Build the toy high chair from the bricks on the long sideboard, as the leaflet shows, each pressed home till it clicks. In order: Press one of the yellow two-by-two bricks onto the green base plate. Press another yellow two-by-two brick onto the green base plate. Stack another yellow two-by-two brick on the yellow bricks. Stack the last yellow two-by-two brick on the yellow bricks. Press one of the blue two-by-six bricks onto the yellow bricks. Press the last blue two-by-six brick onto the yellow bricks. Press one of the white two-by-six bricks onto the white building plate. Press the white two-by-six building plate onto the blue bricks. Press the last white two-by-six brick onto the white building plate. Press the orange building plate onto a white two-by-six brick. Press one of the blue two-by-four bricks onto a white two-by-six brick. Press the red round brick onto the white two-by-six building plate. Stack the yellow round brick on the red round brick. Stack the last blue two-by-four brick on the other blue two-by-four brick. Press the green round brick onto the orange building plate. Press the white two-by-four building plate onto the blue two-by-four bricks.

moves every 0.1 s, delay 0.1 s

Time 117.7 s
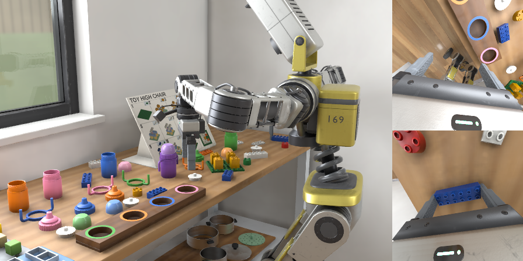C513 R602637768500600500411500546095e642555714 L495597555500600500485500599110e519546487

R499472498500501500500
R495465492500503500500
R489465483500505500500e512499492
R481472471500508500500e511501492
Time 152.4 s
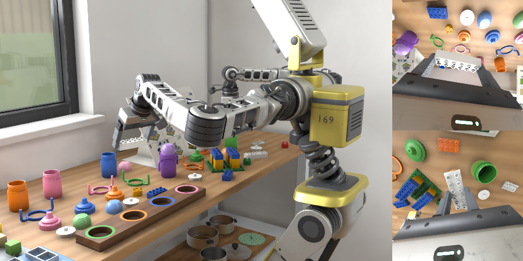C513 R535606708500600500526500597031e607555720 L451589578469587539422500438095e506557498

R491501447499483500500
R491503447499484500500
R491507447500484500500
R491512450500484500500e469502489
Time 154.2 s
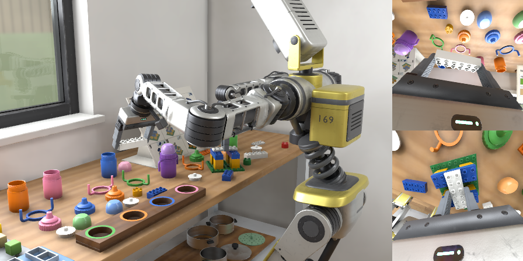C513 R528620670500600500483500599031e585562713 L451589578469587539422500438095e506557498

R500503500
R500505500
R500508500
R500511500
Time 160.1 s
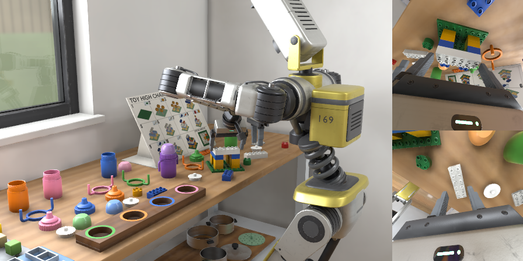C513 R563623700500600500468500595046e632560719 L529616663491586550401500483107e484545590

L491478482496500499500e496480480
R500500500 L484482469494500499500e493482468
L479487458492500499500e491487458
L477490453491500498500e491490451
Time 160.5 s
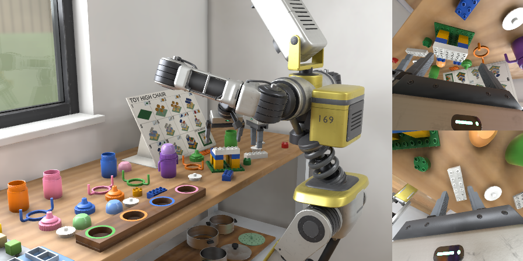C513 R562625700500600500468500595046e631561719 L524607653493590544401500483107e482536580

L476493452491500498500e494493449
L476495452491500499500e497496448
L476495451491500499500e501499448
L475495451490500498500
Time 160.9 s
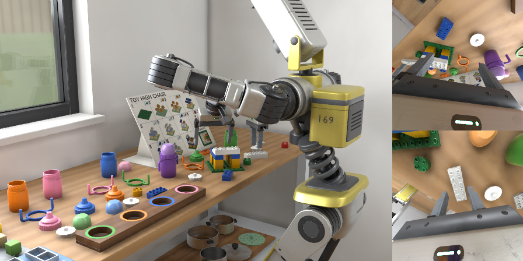C513 R562625700500600500468500595046e631561719 L514603632495595532401500483107e479533558

L475496450490500498500
L475496450490500499500
L476496450490500499500
L476495451490499498500
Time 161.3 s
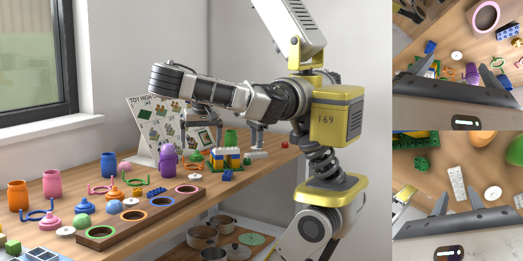C513 R562625700500600500468500595046e631561719 L503601611497598519401500484107e482536535

L475496451490499498500
L476496453490500499500
L478496456491500499500
L482496466493500499500
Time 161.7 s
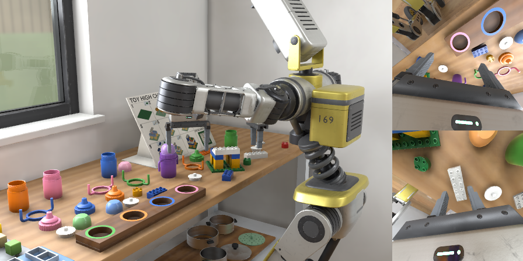C513 R562625700500600500468500595046e631561719 L493599591500600506401501483107e489543517

L488498476495500500500
L494499488
hold
L499500499
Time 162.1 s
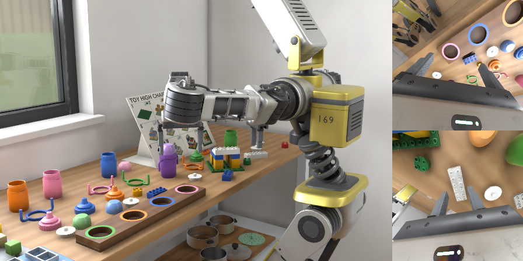C513 R562625700500600500468500595046e631561719 L489598582500600501401500483107e493547510

hold
R500502500
R499512501
R499522501
R500523501
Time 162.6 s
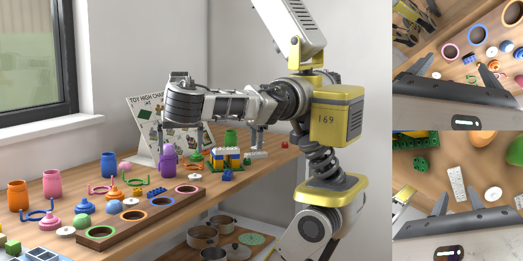C513 R562627700500600500468500595046e631562719 L489598582500600500401500483107e493547510

R500518500
R500509500
R500503500
hold
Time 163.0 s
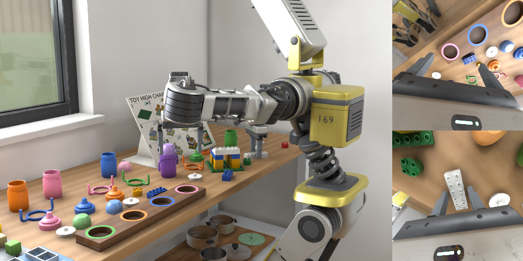C513 R562634700500600500468500595046e630564719 L489598582500600500401500483107e493547510

R500500500500499500460
R500500500500499500460
R500500500500500500468
hold
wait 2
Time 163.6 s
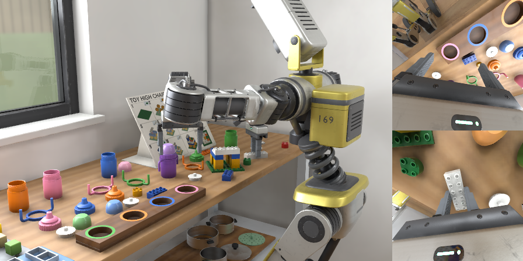C513 R562635700500600500467500595031e630564719 L489598582500600500401500483107e493547510

R500485500
R499470499
R492461495500501500500 L500500500
R483459489500502500500
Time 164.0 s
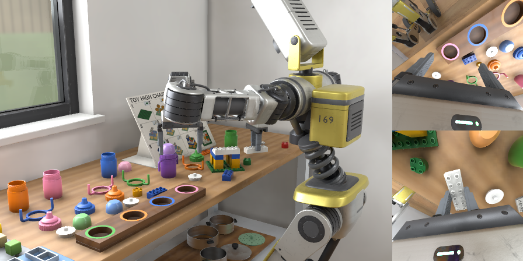C513 R562626700500600500468500595031e631562719 L489598582500600500401500483107e493547510

R471464481500504500500e463489504
R462473475500505499500e450491503
R457482472500506500500e445494499
R455488472500506500500e445496494 Le501496500
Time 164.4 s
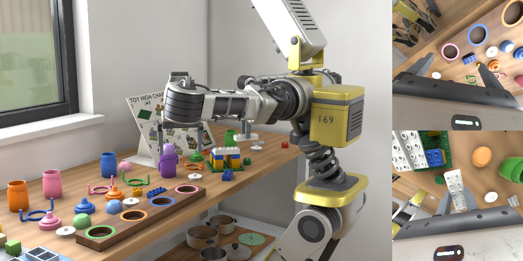C513 R548612691500600500473500596031e617558721 L489598582500600500401500483107e493547510

R456492472500506500500
R459496473500506501500
R469505480500504501500
R481512488500502501500
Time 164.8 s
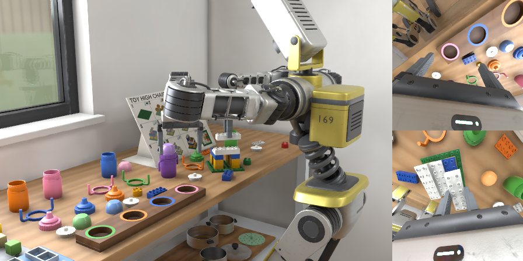C513 R530609679500600500482500598031e594557717 L489598582500600500401500483107e494546510

R492517495
R498516499
R500510500500500500500
hold
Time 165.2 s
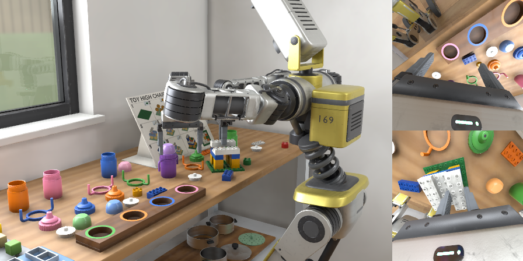C513 R526616677500600500483500599031e588560715 L489598582500600500401500483107e494546510

hold
R500500500
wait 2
R500501500
R500502501
R500503501
R500503501
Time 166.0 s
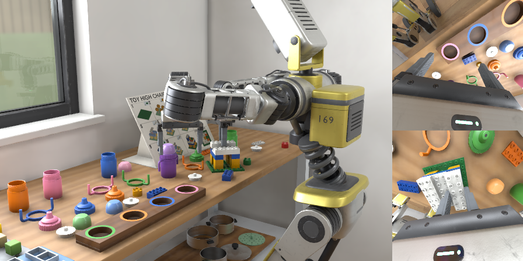C513 R526616678500600500483500599031e588561715 L489598582500600500401500483107e494546510

R500503500
R500503500
R500505500
R500508500
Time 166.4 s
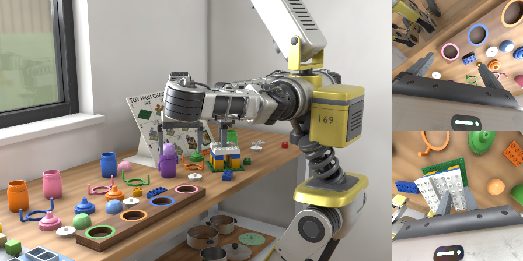C513 R526618678500600500483500599031e588561715 L489598582500600500401500483107e494546510

R500511500
R500514500
hold
hold
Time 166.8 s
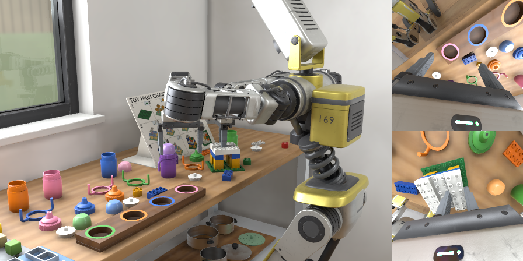C513 R526618678500600500483500599031e588562715 L489598582500600500401500483107e494546510

R500505500
R500499500500500500512
R500498500
hold
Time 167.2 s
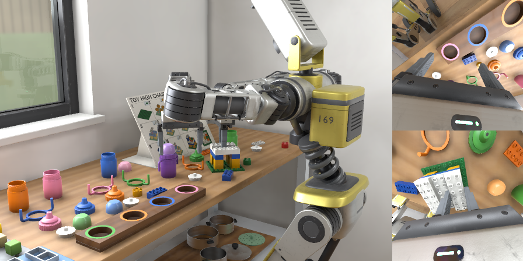C513 R526618678500600499483501599042e588562715 L489598582500600500401500483107e494546510

hold
R500498500
R500489500
R499481502500499500500
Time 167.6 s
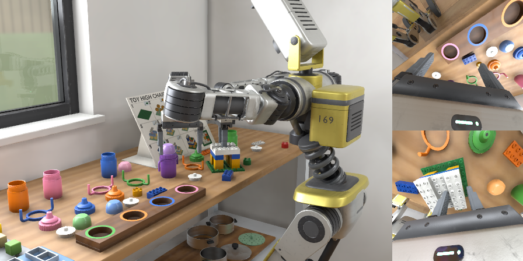C513 R526618678500600500483500599043e588561715 L489598582500600500401500483107e494546510

R496483509500495500500
R493489517500491500500
R491497524500487500500
R489502528500484500500
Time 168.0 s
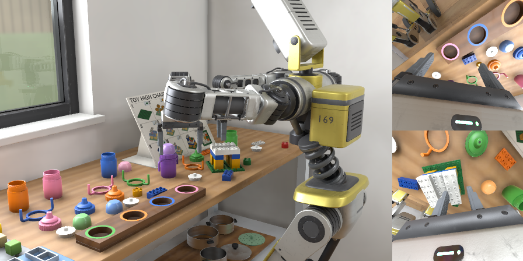C513 R525611681500600500476500597043e589558715 L489598582500600500401500483107e494546510

R488507531500482500500
R487509531501482500497
R487510531501482500500
R487511531500482500500
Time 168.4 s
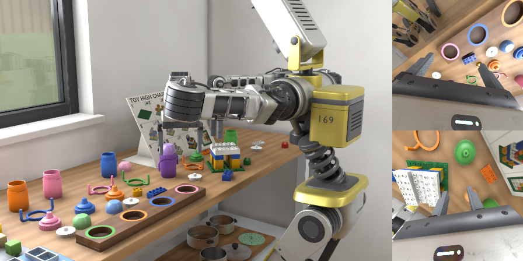C513 R520613694500600500453500588040e589559715 L489598582500600500401500483107e494546510

R487512531500482500500
R487512531500482500500
R488513530501483501500
R489514527501485501500
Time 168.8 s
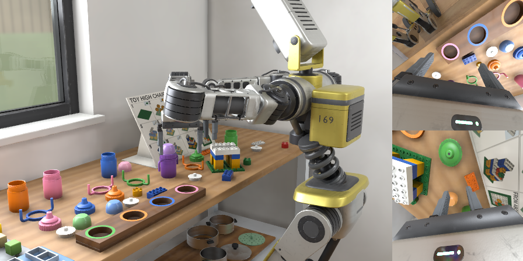C513 R514618708501600499431501572040e586561714 L489598582500600500401500483107e494546510

R492514520500488500500
R494513512500492500500
R498508506
hold
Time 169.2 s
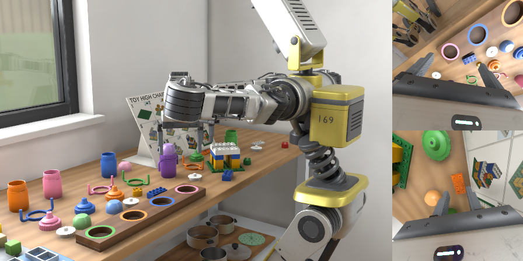C513 R510624717500600499419501559040e582563712 L489598582500600500401500483107e494546510

hold
hold
R499515500
R499530500
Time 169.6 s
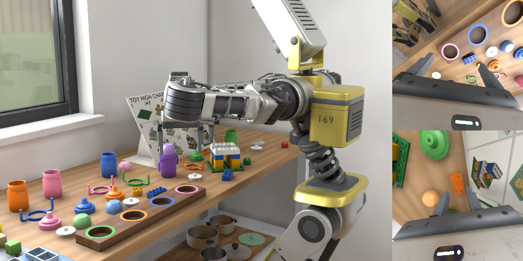C513 R510625718500600500419500558040e582564712 L489598582500600500401500483107e494546510

R500532500
R500523500
R500512500
hold
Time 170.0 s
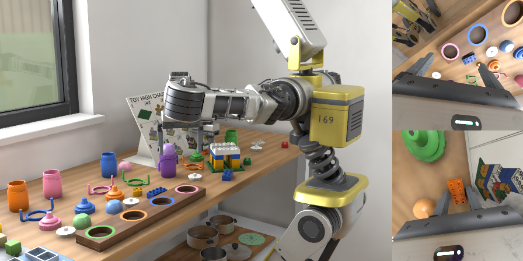C513 R510637717500600500419500558040e581569710 L489598582500600500401500483107e494546510

hold
R500502500500500500461
hold
hold
hold
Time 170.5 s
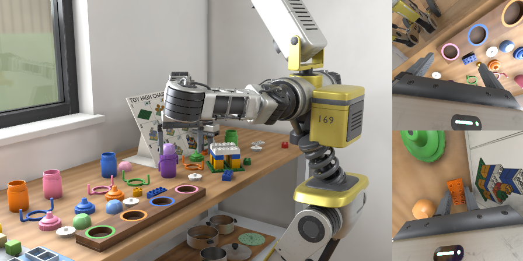C513 R510637717500600500419500558031e581569710 L489598582500600500401500483107e494546510

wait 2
R500487500
R501472498500501500500
R503459491500505500500
R508458482500510500500
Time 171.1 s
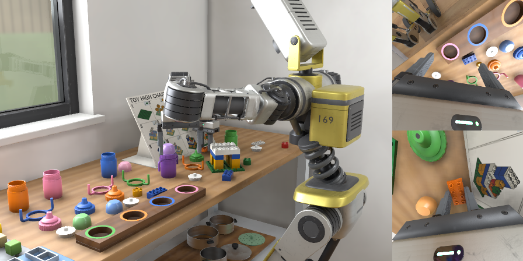C513 R510631717500600500419500559031e582567711 L489598582500600500401500483107e494546510

R511465474500515500500
R514475469499518499500e510486506
R514482466499519499500
R514487465500519500500
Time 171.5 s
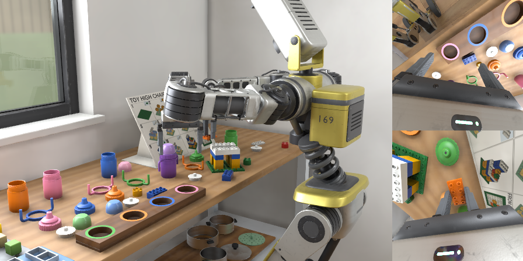C513 R514618709499600501430499572031e587560714 L489598582500600500401500483107e494546510

R514490466500520500500
R514492467499520500500
R514493466499519499500
R514495467500519499500
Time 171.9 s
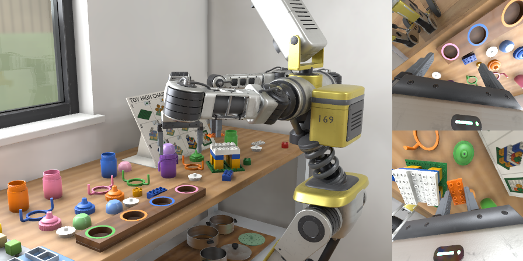C513 R521612692499600500457500590031e589558715 L489598582500600500401500483107e494546510

R512498470500517500500
R509502476500514500500
R506509486499508500500
R502514494499503500500
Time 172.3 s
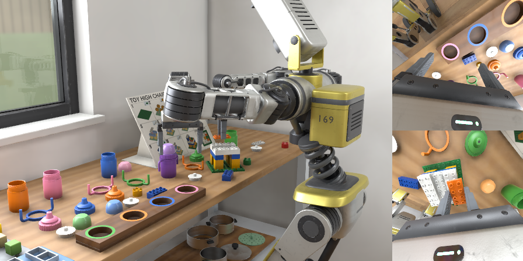C513 R526611679500600501480499598031e588558715 L489598582500600500401500483107e494546510

R500511499
hold
hold
hold
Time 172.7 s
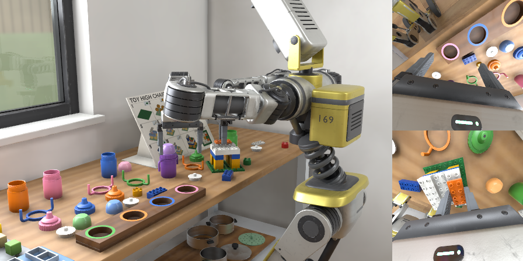C513 R526615678500600500483500599031e588560715 L489598582500600500401500483107e494546510

hold
R500500499
hold
R500501499
hold
R500502500
R500503500
